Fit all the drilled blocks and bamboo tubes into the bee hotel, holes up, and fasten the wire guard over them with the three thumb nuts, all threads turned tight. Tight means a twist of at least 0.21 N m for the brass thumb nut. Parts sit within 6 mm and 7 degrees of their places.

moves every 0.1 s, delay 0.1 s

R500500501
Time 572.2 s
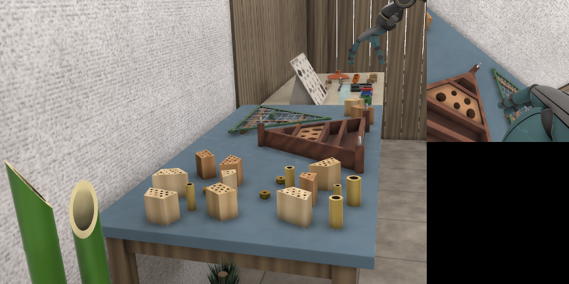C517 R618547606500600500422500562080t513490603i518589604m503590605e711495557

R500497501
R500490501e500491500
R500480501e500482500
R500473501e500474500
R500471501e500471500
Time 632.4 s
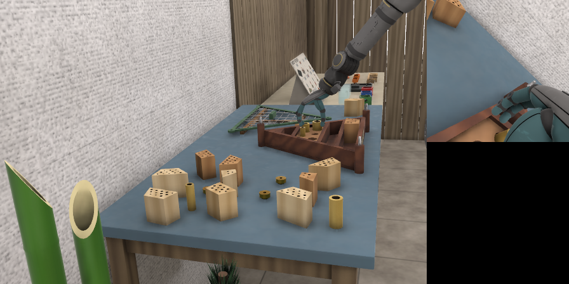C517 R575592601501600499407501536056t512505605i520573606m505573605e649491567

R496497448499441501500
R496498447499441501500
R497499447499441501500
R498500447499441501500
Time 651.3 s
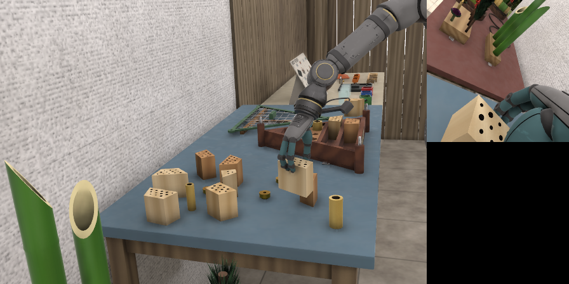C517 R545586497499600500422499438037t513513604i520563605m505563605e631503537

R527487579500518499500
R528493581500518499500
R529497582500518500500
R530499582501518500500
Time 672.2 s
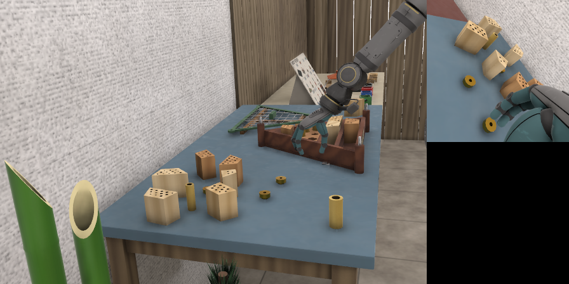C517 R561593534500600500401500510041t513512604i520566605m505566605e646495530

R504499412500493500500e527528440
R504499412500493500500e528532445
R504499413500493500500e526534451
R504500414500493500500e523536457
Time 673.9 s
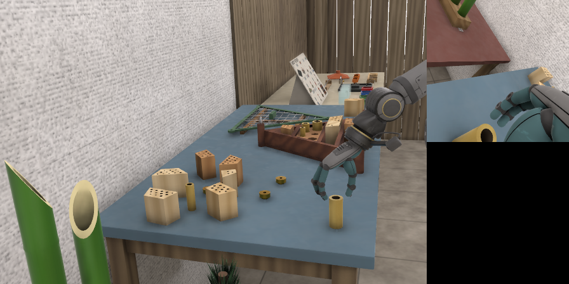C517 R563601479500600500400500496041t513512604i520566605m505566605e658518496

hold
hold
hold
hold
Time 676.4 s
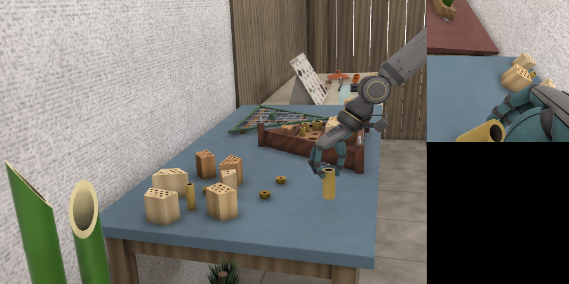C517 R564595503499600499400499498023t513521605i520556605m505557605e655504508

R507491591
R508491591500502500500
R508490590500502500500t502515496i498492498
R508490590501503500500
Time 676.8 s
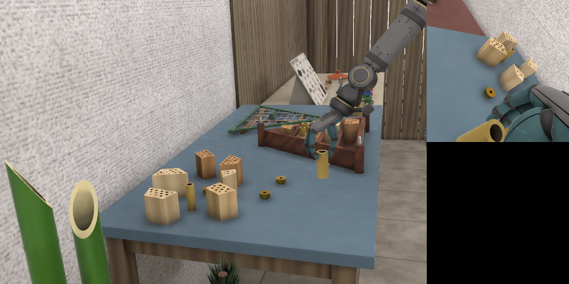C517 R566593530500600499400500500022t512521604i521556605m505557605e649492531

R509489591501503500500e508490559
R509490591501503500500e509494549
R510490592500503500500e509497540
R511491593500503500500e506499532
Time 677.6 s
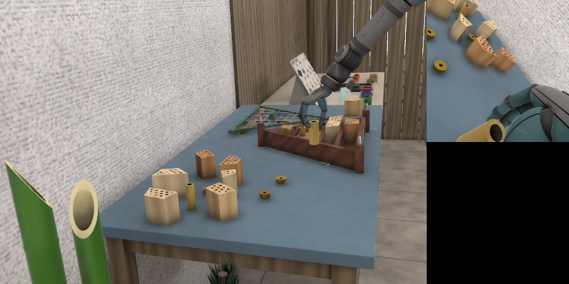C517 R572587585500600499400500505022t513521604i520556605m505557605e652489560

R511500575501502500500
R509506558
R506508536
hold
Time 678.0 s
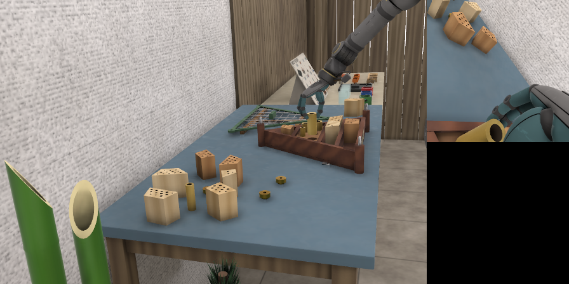C517 R576587608500600500400500508022t513521604i520556605m505557605e649491567

hold
hold
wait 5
R500500500
hold
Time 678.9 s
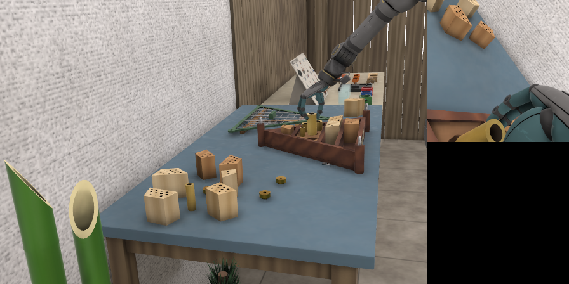C517 R576588610500600500400500508022t513521604i520556605m505557605e647493570

hold
R500501500499500500500
R501502499499500501500
R501504499
R501506499
R500507499
R500508500
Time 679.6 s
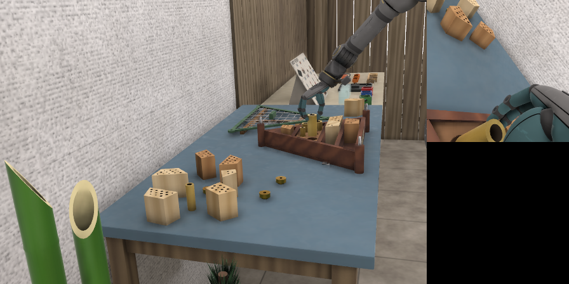C517 R576589610499600499400499508022t513521604i520556605m505557605e647493570

R500508500
R500508501
R500507500
R500507500
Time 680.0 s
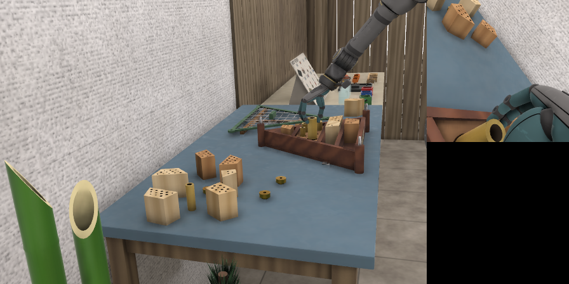C517 R576592610499600499400500508022t513521604i520556605m505557605e646494571

R500507500
R500508500
R500508501
R500508501
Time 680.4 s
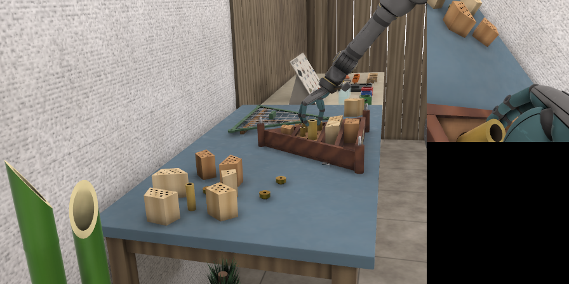C517 R576594610499600499400499508022t513521604i520556605m505557605e646494572

R500507501
R500507500
R500507500
R500508500
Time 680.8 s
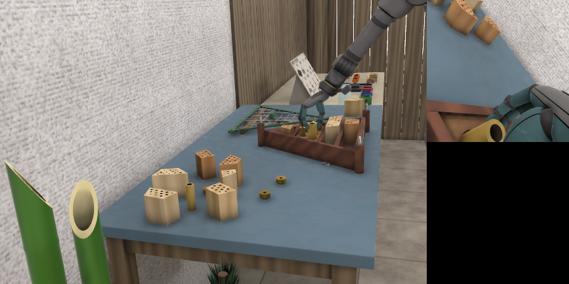C517 R576597610499600499400499508022t513521604i520556605m505557605e645495574

R500508500
R500508500
R499507500
R500507500
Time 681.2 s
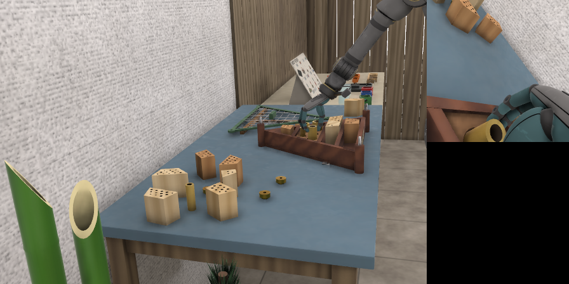C517 R576599610499600499400499508022t513521604i520556605m505557605e644496575

R500507501
R500508501
R500507500
hold
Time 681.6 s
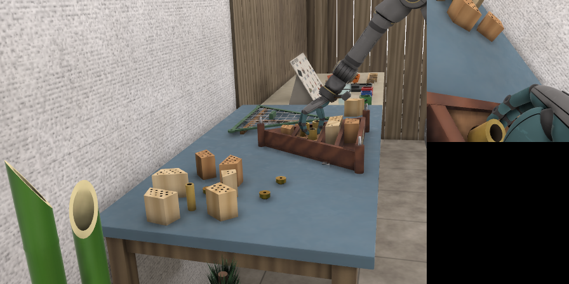C517 R576601610499600499400499508022t513521604i520556605m505557605e643497576

R500502500
hold
hold
R500499500t501508499i499495499m500496499
R500498499t500501500i500499500m500499500
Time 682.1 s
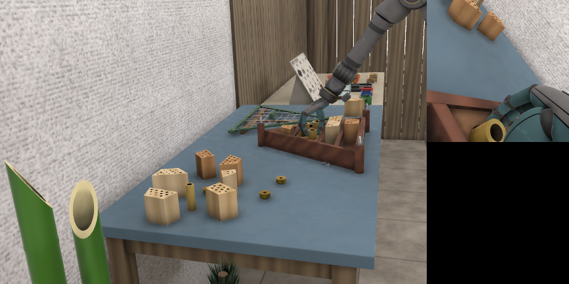C517 R576602610499600499400499508022t513521604i520556605m505557605e643498577

R500497499t500499500i500501500m500501500
R500495500t500499500i500502500m500502500
R500488500t500498500i500502500m500502500
R499478500t500498500i500503500m500503500
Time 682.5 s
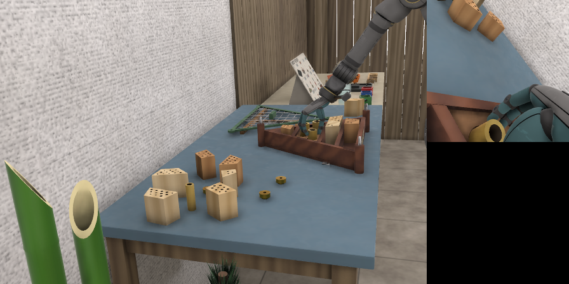C517 R576601610499600499400499508026t513519605i520558606m505558605e643497576

R500465500t500497500i500503500m500503500
R500455500i500503500
R500454500t500499500
R500460501m500501500
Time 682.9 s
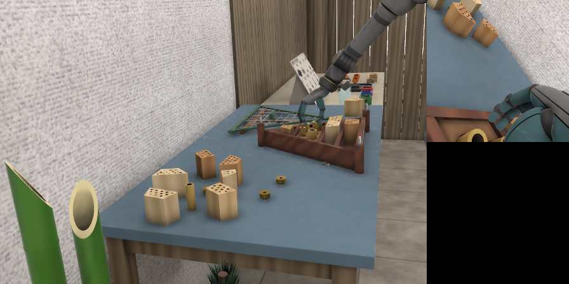C517 R576591609499600499400499508032t513516605i520561606m505561605e646494572

R500473501500500500500
hold
hold
hold
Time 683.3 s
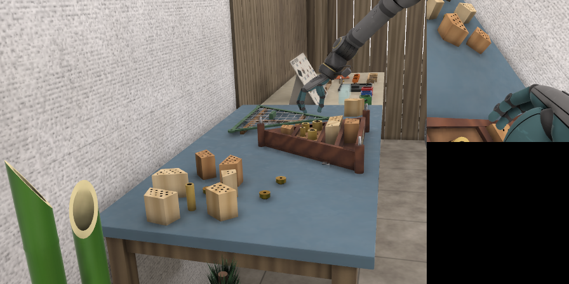C517 R576583610499600499400499508033t513516605i520562606m505562605e650491568

hold
hold
B501503500
B506510500
B514521500
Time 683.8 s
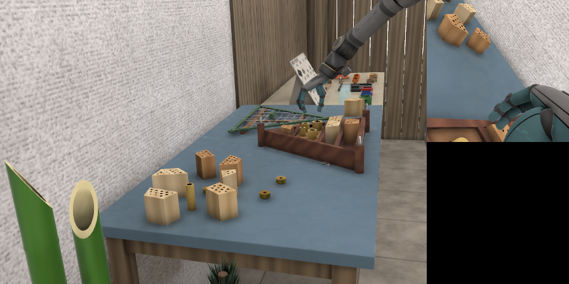C517 R576582609499600499400499508033t513516605i520562606m505562605e650491568

B521533500
B527543500
B532550500
B535555501
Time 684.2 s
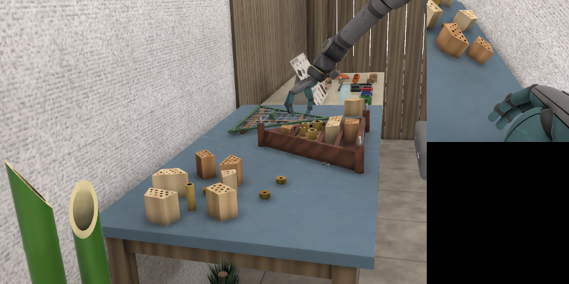C517 R563582599499600499400499508033t513516605i520562606m505562605e639491559

B536557501
B535556500
B534552500
B530547500
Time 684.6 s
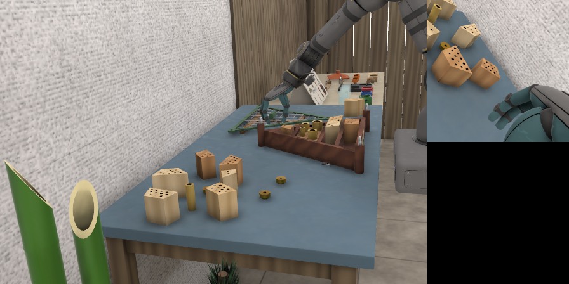C517 R541582582499600500400499508033t513516605i520562606m505562605e618491542

B525539500
B518529500
B511517500
hold
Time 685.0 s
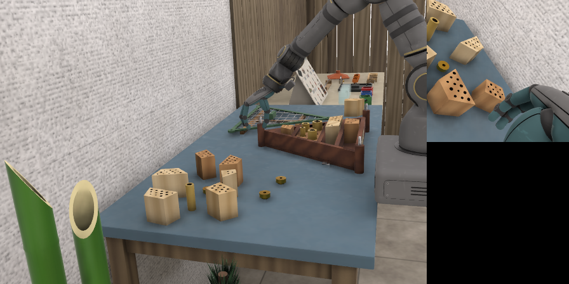C517 R527583571499600500400499508033t513516605i520562606m505562605e602491531

hold
hold
hold
hold
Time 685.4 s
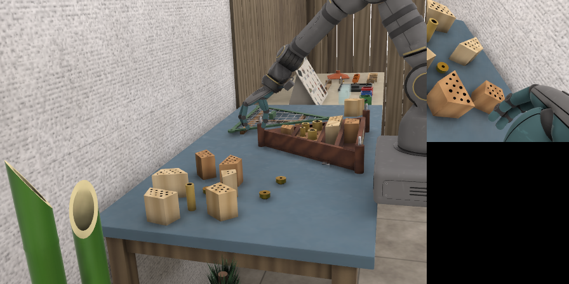C517 R527582571499600499400499508033t513516605i520562606m505562605e601491530

hold
hold
R493502494500503500500t500501500i500499500m500499500
R485505487500507500500t500498500i500502500m500502500
R472512476500513500500t500493500i500508500m500507500
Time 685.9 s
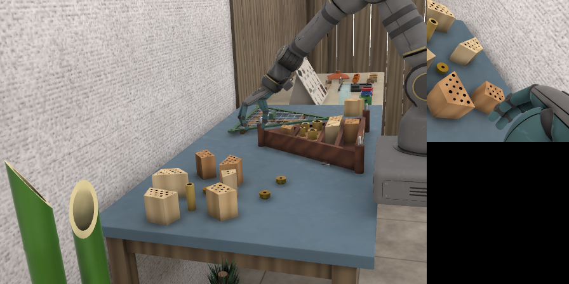C517 R526583571499600499400499509032t513517605i520562606m505562605e601491529

R462518468500518499500t500487500i500513500m500513500
R456526463500521499500t500488500i500512500m500512500
R457531463500522500500
R466533471501516500500
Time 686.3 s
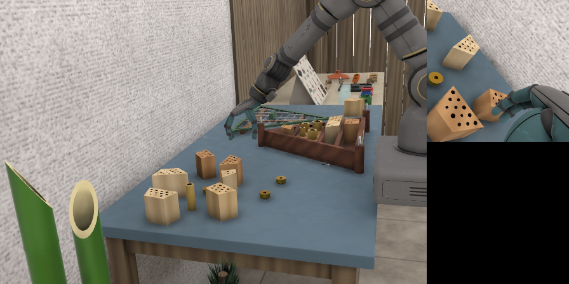C517 R513590560501600499404501529058t512504605i520575606m505575606e592494523

R479530481
R489521491
R496512496
hold
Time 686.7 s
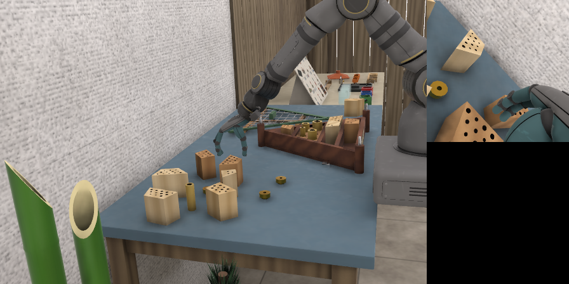C517 R508597555501600500407501537060t512503605i520576606m505576606e585498520

hold
hold
hold
R500506501500501501500
R500512501
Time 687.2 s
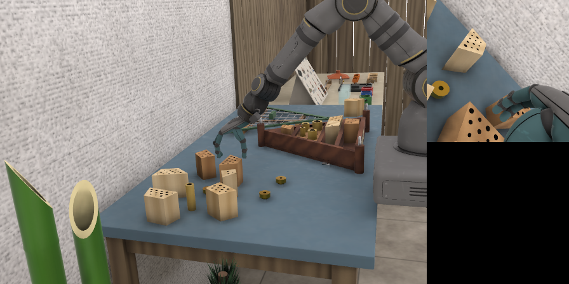C517 R508598555500600500407500537060t512503605i520576606m505576606e585499521

R500517501
R500518500499501500500
R500513500
hold
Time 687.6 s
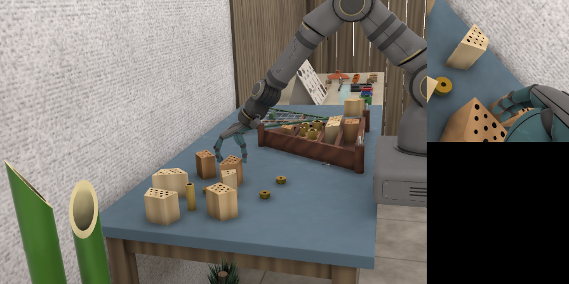C517 R508603555500600500408500538060t512503605i520576606m505576606e584501526

hold
hold
hold
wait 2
R501500501
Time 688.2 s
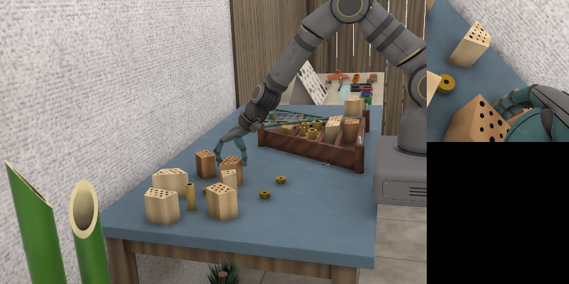C517 R508604555500600499408500538060t512503605i520576606m505576606e584501527

hold
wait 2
R500500501t500501500i500499500m500497500
Rt500504500i500497500m500495500
hold
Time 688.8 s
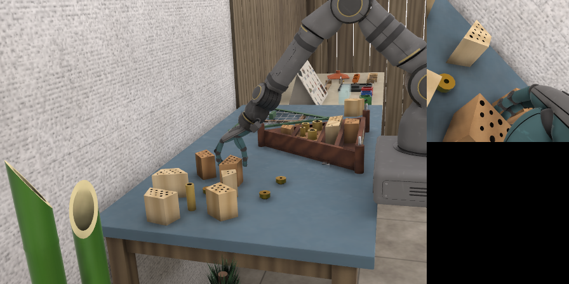C517 R508604555500600499408500538060t512503605i520576606m505575606e584501527

Ri500497500m500495500
Rt500503500i500497500m500495500
Rt500503500i500497500m500495500
Rt500503500i500497500m500495500
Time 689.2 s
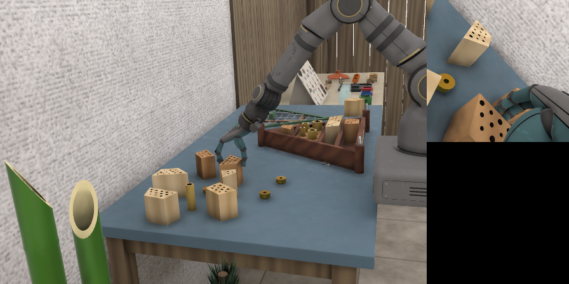C517 R508604555500600499408500538051t513507605i520572606m505569606e584501527

Rt500504500i500496500m500500499
Ri500496500m500501500
Rt500499500i500496500
Ri500495500
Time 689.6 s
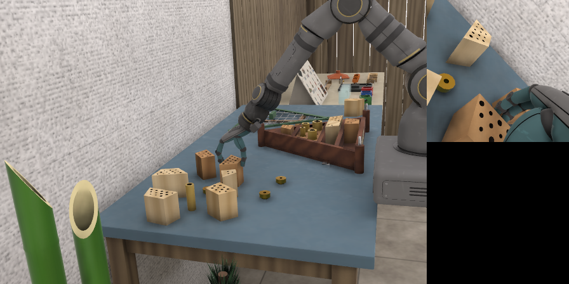C517 R508604555500600499408500538045t513510605i520568606m505568605e584501527

Rt500504499i500498499m500498499
Rt501513499i499494499m500494499
Rt502522496i499491498m500490497
R501499501500501500500t502522496i499489498m500490497
